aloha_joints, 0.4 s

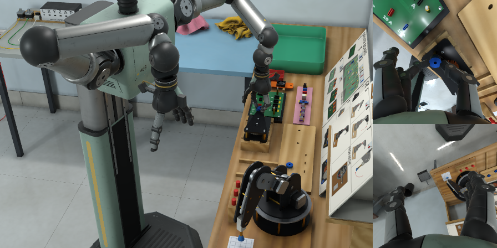R joints 158 51 -131 125 -83 40 61, 400 -296 456, 1 0 -100, 0 100 0, 126, tips 0 -75 145, 23 74 147, 0 74 147, -23 74 147. L joints 24 84 -48 119 -72 -16 -86, 330 433 94, -2 0 -100, 89 -45 -2, 19, tips 0 19 145, 23 -78 145, 0 -17 146, -23 -78 145. Torso joints 799. Camera 1134 -1301 1353, -46 68 -57, 84 54 -4
[0.422, 1.475, -0.843, 2.084, -1.257, -0.273, -1.509, 0.15, 0.000, 0.019, 0.145, 0.023, -0.078, 0.145, 0.000, -0.017, 0.146, -0.023, -0.078, 0.145, 2.763, 0.892, -2.293, 2.180, -1.454, 0.697, 1.064, 1.00, 0.000, -0.075, 0.145, 0.023, 0.074, 0.147, 0.000, 0.074, 0.147, -0.023, 0.074, 0.147, 0.799]

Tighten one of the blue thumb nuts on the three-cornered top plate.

[0.422, 1.477, -0.843, 2.081, -1.256, -0.275, -1.512, 0.18, 0.000, 0.022, 0.145, 0.023, -0.078, 0.145, 0.000, -0.020, 0.146, -0.023, -0.079, 0.144, 2.764, 0.893, -2.293, 2.181, -1.454, 0.697, 1.064, 1.00, 0.000, -0.075, 0.145, 0.023, 0.074, 0.147, 0.000, 0.074, 0.147, -0.023, 0.074, 0.147, 0.799]
